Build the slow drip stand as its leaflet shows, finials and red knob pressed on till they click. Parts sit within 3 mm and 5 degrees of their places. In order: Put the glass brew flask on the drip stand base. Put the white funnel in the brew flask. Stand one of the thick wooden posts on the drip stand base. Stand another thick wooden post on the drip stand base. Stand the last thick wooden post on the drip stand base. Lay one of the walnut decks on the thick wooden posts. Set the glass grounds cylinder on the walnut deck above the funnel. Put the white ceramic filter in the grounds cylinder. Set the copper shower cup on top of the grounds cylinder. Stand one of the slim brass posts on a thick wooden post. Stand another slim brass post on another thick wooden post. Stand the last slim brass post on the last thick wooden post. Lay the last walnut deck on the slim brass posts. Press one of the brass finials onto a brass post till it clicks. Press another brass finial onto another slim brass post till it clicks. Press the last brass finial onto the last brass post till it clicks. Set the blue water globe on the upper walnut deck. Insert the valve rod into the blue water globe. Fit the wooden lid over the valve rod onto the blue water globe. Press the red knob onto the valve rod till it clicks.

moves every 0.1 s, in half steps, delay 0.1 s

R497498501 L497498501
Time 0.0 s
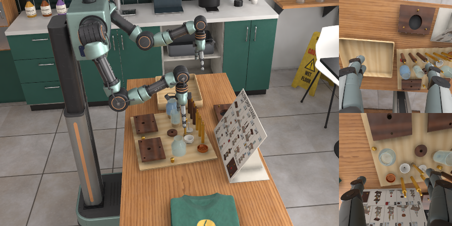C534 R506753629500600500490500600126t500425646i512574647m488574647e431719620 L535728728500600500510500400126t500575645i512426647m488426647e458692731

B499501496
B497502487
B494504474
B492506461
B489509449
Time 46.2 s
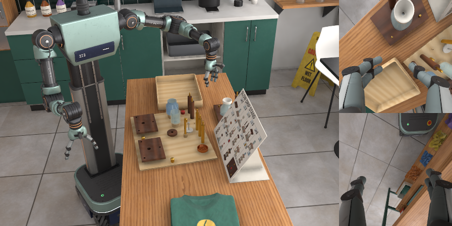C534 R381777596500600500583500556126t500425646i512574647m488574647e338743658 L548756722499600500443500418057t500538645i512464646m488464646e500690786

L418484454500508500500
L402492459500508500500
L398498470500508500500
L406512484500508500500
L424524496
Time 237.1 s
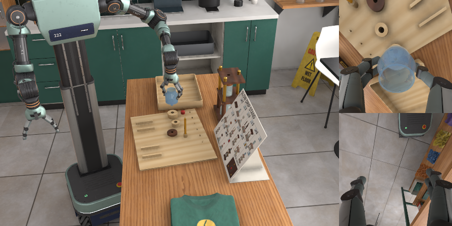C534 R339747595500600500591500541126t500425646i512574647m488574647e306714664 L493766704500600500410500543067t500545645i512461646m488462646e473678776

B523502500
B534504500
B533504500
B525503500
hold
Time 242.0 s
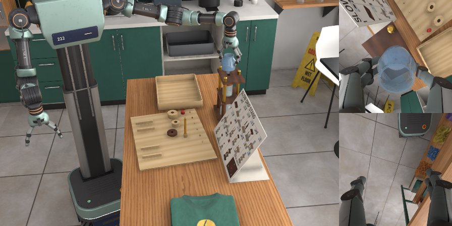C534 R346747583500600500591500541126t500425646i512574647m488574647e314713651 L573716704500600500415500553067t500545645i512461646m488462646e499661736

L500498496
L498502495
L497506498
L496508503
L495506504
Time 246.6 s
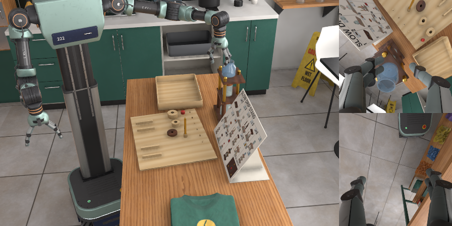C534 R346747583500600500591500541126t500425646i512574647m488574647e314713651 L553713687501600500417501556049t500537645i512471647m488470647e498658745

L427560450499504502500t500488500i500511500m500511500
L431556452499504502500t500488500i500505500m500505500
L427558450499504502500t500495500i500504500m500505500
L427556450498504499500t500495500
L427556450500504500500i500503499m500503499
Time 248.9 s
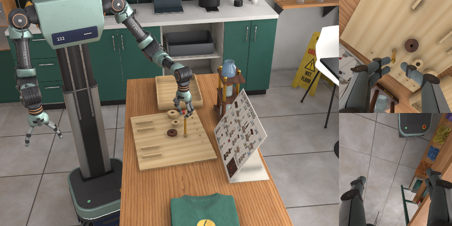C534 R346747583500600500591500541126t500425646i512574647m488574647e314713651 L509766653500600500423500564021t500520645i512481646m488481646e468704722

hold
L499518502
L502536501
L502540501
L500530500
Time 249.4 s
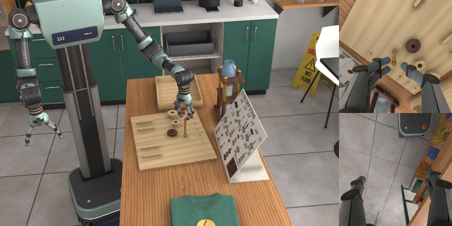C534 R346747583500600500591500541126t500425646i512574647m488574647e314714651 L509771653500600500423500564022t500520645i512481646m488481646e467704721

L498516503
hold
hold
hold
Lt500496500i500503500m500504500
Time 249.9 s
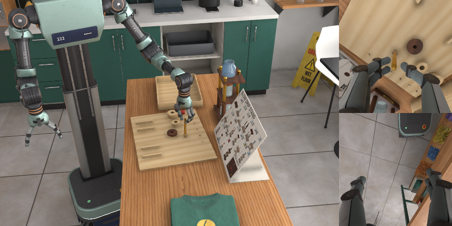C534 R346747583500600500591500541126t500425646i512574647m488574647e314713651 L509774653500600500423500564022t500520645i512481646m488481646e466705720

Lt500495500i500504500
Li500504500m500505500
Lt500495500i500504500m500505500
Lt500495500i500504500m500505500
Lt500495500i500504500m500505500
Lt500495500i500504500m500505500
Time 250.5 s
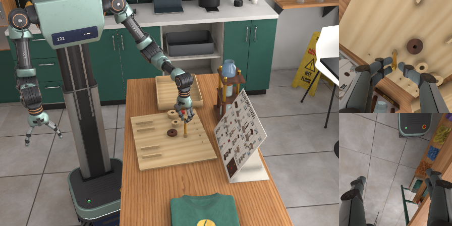C534 R346747583500600500591500541126t500425646i512574647m488574647e314713651 L509774653500600500423500564008t500512645i512487646m488488647e466705720

Lt500495500i500504500m500505500
Lt500501500i500505500m500505500
Lt500499499i500501499m500501499
Lt500495497i500503498m500503498
Lt500492496
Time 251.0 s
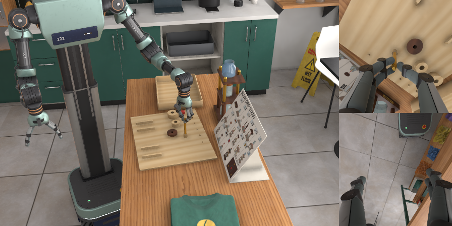C534 R346747583500600500591500541126t500425646i512574647m488574647e314713651 L509774653500600500423500564003t500511646i512490647m488492647e466705720

Lt500493498i500503499
Li500504499m500503499
hold
Lt500495498
Lm500504499
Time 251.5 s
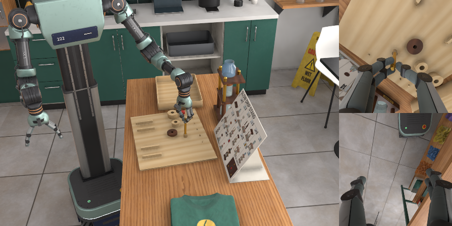C534 R346747583500600500591500541126t500425646i512574647m488574647e314713651 L509774653500600500423500564000t500508645i512489647m488493646e466705720

L497496501
L497484501
L499470502
L499450502
L501436503
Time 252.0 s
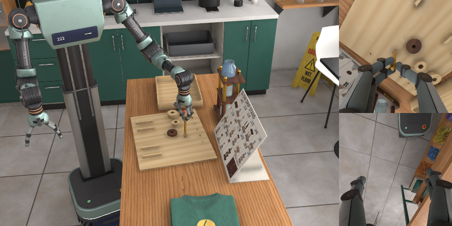C534 R346747583500600500591500541126t500425646i512574647m488574647e314714651 L509769653500600500423500564000t500508645i512489647m488493646e467704721

L511424509
L523416515
L538410522500502500500
L551408528
L555410533500502500500
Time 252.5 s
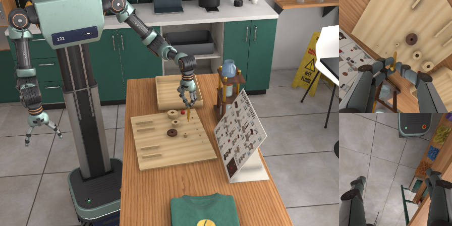C534 R346747583500600500591500541126t500425646i512574647m488574647e314714651 L516749657501600499423501564000t500508645i512489647m488494646e475698726

L556412536500502500500
L556412538500504500500
L555414540500504500500
L557414541498504499500
L558414544
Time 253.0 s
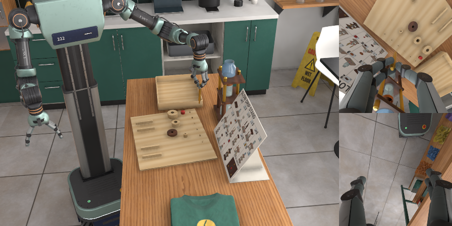C534 R346747583500600500591500541126t500425646i512574647m488574647e314713651 L531726666501600499425501566000t500508645i512489647m488494646e490681734

L557416546501504498500
L554416546501504498500
L551416547498504499500
L551416549
L550416551500504500500
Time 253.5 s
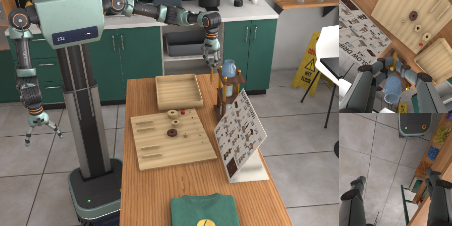C534 R346747583500600500591500541126t500425646i512574647m488574647e314713651 L549702679501600498428502569000t500508645i512489647m488494646e499659741

L549416552501504498500
L548418554499504497500
L550422558499504497500
L553442564
L556462568501504498500
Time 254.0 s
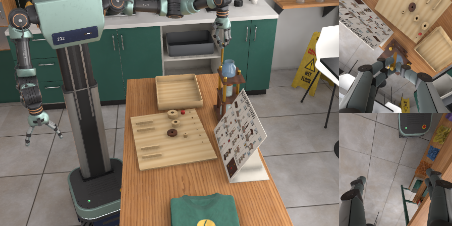C534 R346747583500600500591500541126t500425646i512574647m488574647e314713651 L562684692502600497430504571000t500508645i512489647m488494646e501651741

L548494561
L535524547501502498500
L518550529
L504564514
L496568503
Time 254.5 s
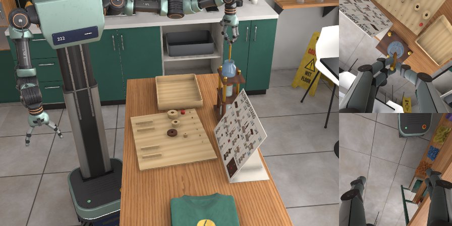C534 R346747583500600500591500541126t500425646i512574647m488574647e314713651 L572689704502600497431503573000t500508645i512489647m488494646e501650738

L495564502
L496550500
L497534501
L496520500
L495512502
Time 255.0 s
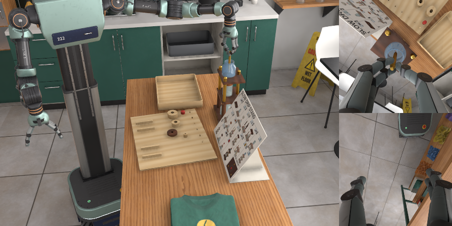C534 R346747583500600500591500541126t500425646i512574647m488574647e313713651 L572703704503600498431503573000t500508645i512489647m488494646e500654742

hold
hold
hold
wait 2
L492496502
hold
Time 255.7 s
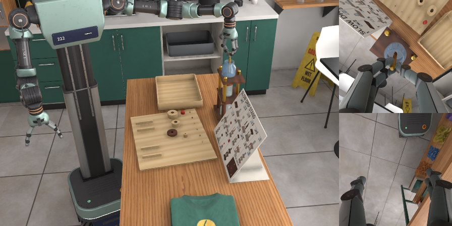C534 R346747583500600500591500541126t500425646i512574647m488574647e314713651 L572704704503600497431504573000t500508645i512489647m488494646e500654742

hold
hold
hold
hold
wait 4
L496496500
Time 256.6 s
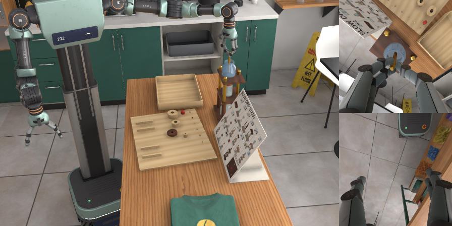C534 R346747583500600500591500541126t500425646i512574647m488574647e314713651 L572704704503600498431504573000t500508645i512489647m488494646e500654743

L497498496
L497502498
L497506501
L496506503
L495504502
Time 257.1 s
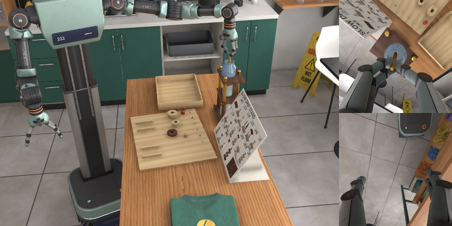C534 R346747583500600500591500541126t500425646i512574647m488574647e314713651 L572706703503600498431504573000t500508645i512489647m488494646e500655741

L495502502
L496500503
L496500503
L495500502
L495504502
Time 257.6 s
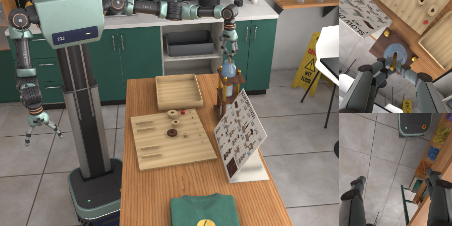C534 R346747583500600500591500541126t500425646i512574647m488574647e314713651 L572707703503600498431504573000t500508645i512489647m488494646e500655741

L496506503
L496510503
L495508502
L495508502
L496508503
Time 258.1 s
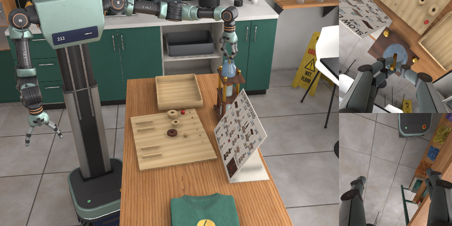C534 R346747583500600500591500541126t500425646i512574647m488574647e314713651 L572710703503600498431504573000t500508645i512489647m488494646e499656741

L496508503
L496506500
hold
L495500502
L496496503
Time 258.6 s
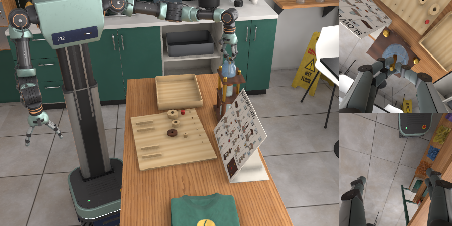C534 R346747583500600500591500541126t500425646i512574647m488574647e314713651 L572711703503600497431504573000t500507645i512489647m488495646e499657741

hold
hold
hold
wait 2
L495498502t500500499i500501499m500498500
L497500501t500517503i500485502m500481503
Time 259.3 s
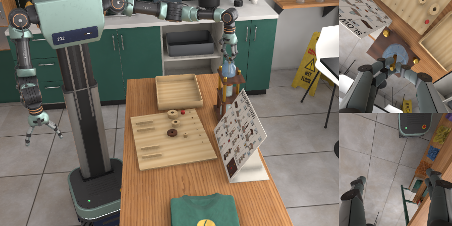C534 R346747583500600500591500541126t500425646i512574647m488574647e314713651 L572711703503600498431504573000t500507645i512489647m488495646e499657741

Lt500537502i500471502m500469503
L495498502t500541501i500465501m500463502
L495494502t500534499i500468499
L496492503t500524497m500478498
L495484504t500518497i500492498m500488498
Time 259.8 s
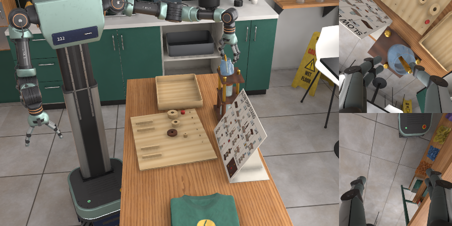C534 R346747583500600500591500541126t500425646i512574647m488574647e314713651 L572711703503600497431504573066t500542647i512458648m488462649e499657741

L494474506t500514497
L494462503t500503499
L491454500t500495501
L482456487t500492502
L469466473
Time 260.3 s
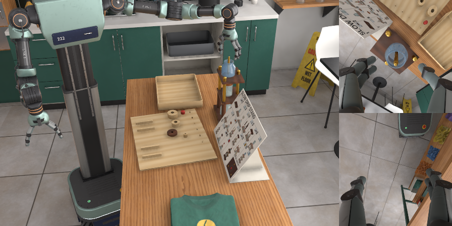C534 R346747583500600500591500541126t500425646i512574647m488574647e314713651 L572704703503600498431504573090t500557644i512450647m488450647e500655741

L448484455501500503500
L429506442502502505500
L423532441
L424554448501500503500
L429572458
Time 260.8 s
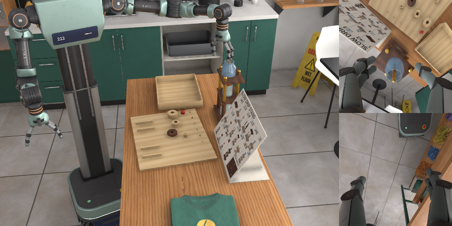C534 R346747583500600500591500541126t500425646i512574647m488574647e314713651 L557705689501600499432501573085t500552646i512450646m488450647e499654746

L436580467
L436584471
L436582471498500499500
L436580471
L433580469
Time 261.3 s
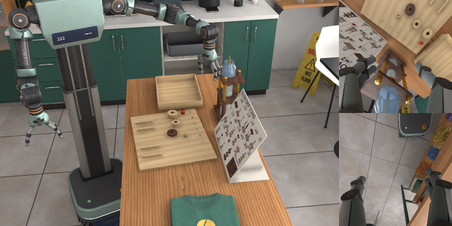C534 R346747583500600500591500541126t500425646i512574647m488574647e314713651 L540727680501600499432501573085t500551646i512450646m488450647e494667747

L433578469
L433580469
L434578470
L433580472
L432582473
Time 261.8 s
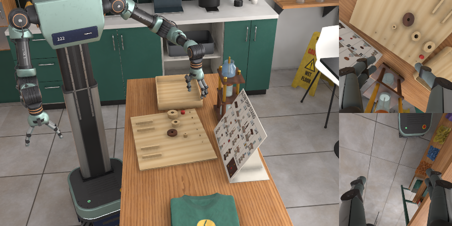C534 R346747583500600500591500541126t500425646i512574647m488574647e314713651 L523749672501600499432501573085t500551646i512450646m488450647e483688742

L432582473
L432582473
L434580474
L433582476502502501500
L432582478
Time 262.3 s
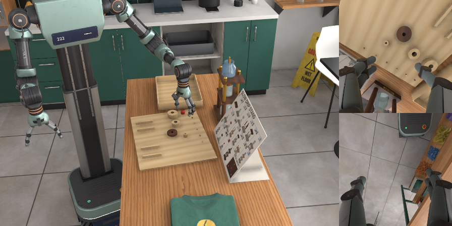C534 R346747583500600500591500541126t500425646i512574647m488574647e314713651 L505772664500600499432501573085t500551646i512450646m488450647e465705733

L437580478
L443578479
L459564486
L478546494
L491524500
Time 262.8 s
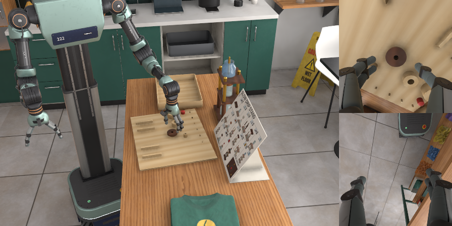C534 R346747583500600500591500541126t500425646i512574647m488574647e314713651 L492790660500600500432500574085t500551646i512450646m488450647e453711726

hold
hold
hold
hold
hold
L503498502
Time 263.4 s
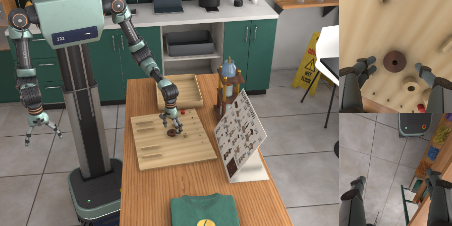C534 R346747583500600500591500541126t500425646i512574647m488574647e314713651 L491794659500600500432500574085t500551646i512450646m488450647e452712725

hold
hold
hold
L499510502500498500500t500494500i500509500m500508500
L499522502t500490500i500512500m500512500
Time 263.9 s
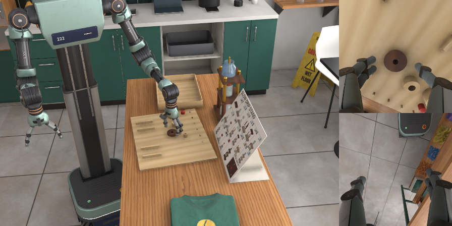C534 R346747583500600500591500541126t500425646i512574647m488574647e314713651 L492794659500600500432500573085t500551646i512450646m488450647e452712725

L499522502i500512500m500512500
L499516502t500492500i500512500m500512500
L499508502t500495500i500510500m500511500
Lt500494500i500505500m500505500
Lt500498500i500501500m500501500
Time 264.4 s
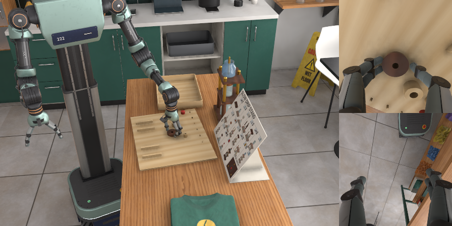C534 R346747583500600500591500541126t500425646i512574647m488574647e314713651 L492799659500600500432500573056t500540646i512467647m488467647e452712723

Lt500493499i500505499m500505499
Lt500483496i500514497m500513497
Lt500473493i500521495m500521495
Lt500473493i500521495m500520495
Li500521495m500521495
L499494502t500477494i500519496m500519496
L499480502t500478495i500518496m500518496
L505460503t500479495i500517496m500517496
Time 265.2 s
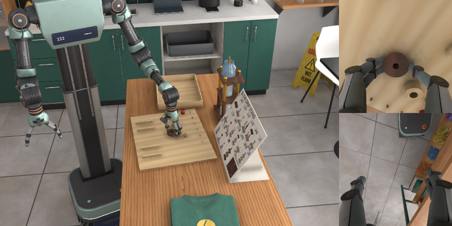C534 R346747583500600500591500541126t500425646i512574647m488574647e314713651 L492798659500600500432500573049t500535645i512469646m488469646e452712723

L518436508t500480495m500516496
L535420515500498500500t500481495i500516496m500515496
L547414519t500481496
L553412520500498500500t500482496i500515497m500515497
L556412522500498500500
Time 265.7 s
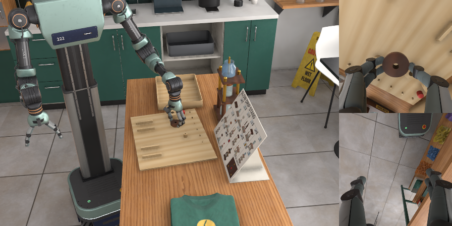C534 R346747583500600500591500541126t500425646i512574647m488574647e314713651 L499782662500600500431501572050t500536645i512469646m488469646e459708730

L559414526500498500500
L559414526500498500500
L559412526500496500500
L560412527
L560416529
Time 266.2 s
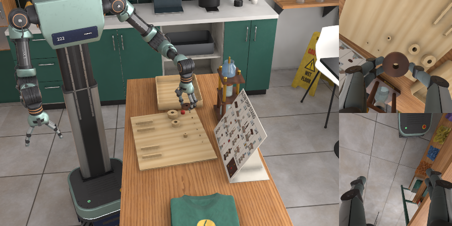C534 R346747583500600500591500541126t500425646i512574647m488574647e314713651 L516757669501600500429501570050t500536645i512469647m488469647e480692740

L560416529502496501500
L559414531
L559416531499496502500
L559414533
L557414534500498500500
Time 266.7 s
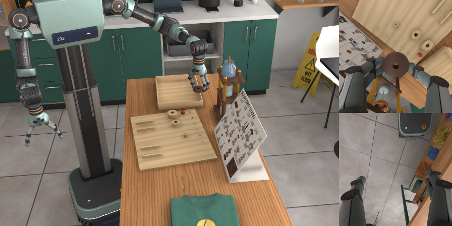C534 R346747583500600500591500541126t500425646i512574647m488574647e314713651 L533735676500600500427500568050t500536645i512469647m488469647e493671745

L557412534502498501500
L553414532502496501500
L552410534500496500500
L551414536
L552414538500498500500
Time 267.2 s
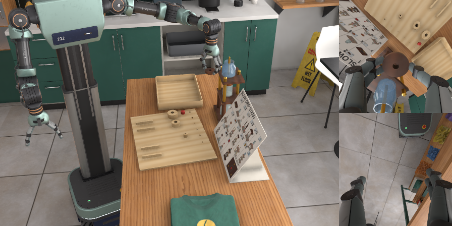C534 R346747583500600500591500541126t500425646i512574647m488574647e314713651 L547715684499600500425499567050t500536645i512469647m488469647e498658746

L553420544500496500500
L558430548501496498500
L565450555501496498500
L566478558
L552504550501498498500
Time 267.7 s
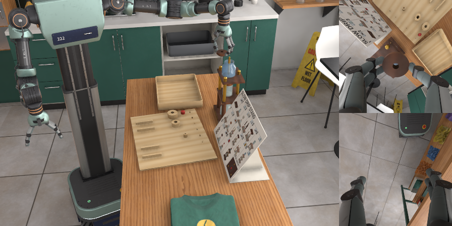C534 R346747583500600500591500541126t500425646i512574647m488574647e314713651 L565695697499600499423500564050t500536645i512469647m488469647e501654738

L535522536502498497500
L518530521
L502528508
L495520502
L496510500
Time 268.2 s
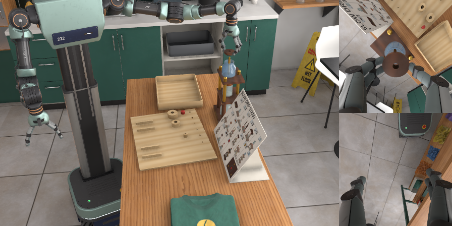C534 R346747583500600500591500541126t500425646i512574647m488574647e313713651 L573701704500600500423500563050t500536645i512469647m488469647e501656736

L497504501
hold
hold
hold
hold
L495496502
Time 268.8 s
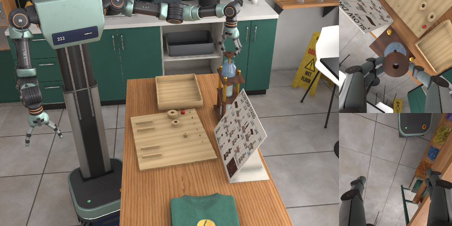C534 R346747583500600500591500541126t500425646i512574647m488574647e314713651 L573703703500600500423500563050t500536645i512469647m488469647e500656735

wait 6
L497496501
L498498499
L498504499
L497508501
L495510502
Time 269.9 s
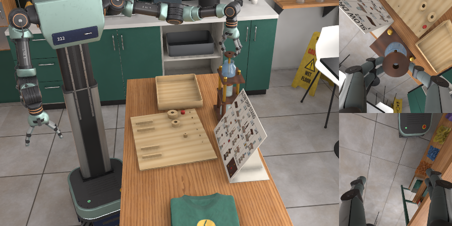C534 R346747583500600500591500541126t500425646i512574647m488574647e314713651 L573703703500600500423500563050t500536645i512469647m488469647e501657734

L495508502
L496506503
L495504502
L495504502
hold
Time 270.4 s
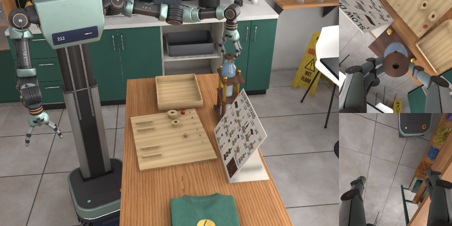C534 R346747583500600500591500541126t500425646i512574647m488574647e314713651 L573706703500600500423500563050t500536645i512469647m488469647e500658735

L496502503
L495504502
L496506500
L497508501
L496508503
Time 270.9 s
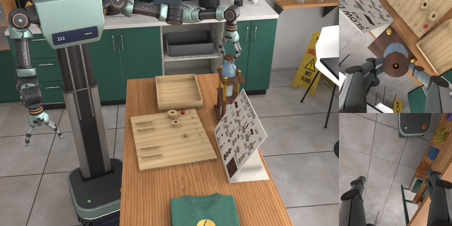C534 R346747583500600500591500541126t500425646i512574647m488574647e314713651 L573708703500600500423500563050t500536645i512469647m488469647e500658734

L495508502
L495506502
L495504502
L496502503
L496502503
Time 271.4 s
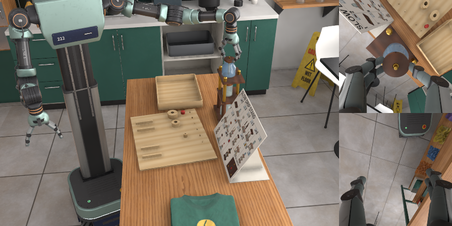C534 R346747583500600500591500541126t500425646i512574647m488574647e314713651 L573711703500600500423500563050t500536645i512469647m488469647e500659734

L496502503
L495504502
L495506502
L496506503
L496502503
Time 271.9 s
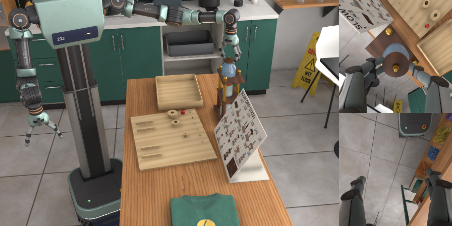C534 R346747583500600500591500541126t500425646i512574647m488574647e314713651 L573712703500600500423500563050t500536645i512469647m488469647e500660734

hold
hold
hold
Lt500490498i500509498m500508498
L497502501t500499500i500501500m500501500
L496500503t500501500i500499500m500499500
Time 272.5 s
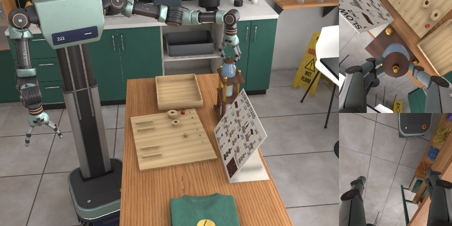C534 R346747583500600500591500541126t500425646i512574647m488574647e314713651 L573713703500600500423500563051t500537645i512469646m488469647e500660734

Lt500502500i500497500m500497500
L496496503t500503500i500496500m500496500
L496490500t500507500i500491500m500490500
L496474500t500507500i500491500
L493460501t500503500i500493500
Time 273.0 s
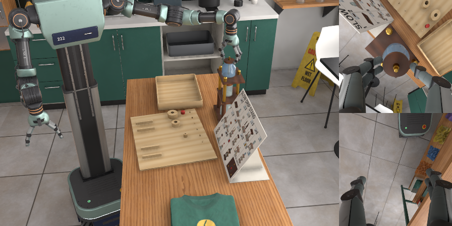C534 R346747583500600500591500541126t500425646i512574647m488574647e314713651 L573712703500600500423500563062t500542645i512463647m488462647e500660734

L480458491i500497500m500497500
L463468477
L442492461
L424514451499500502500
L418538454
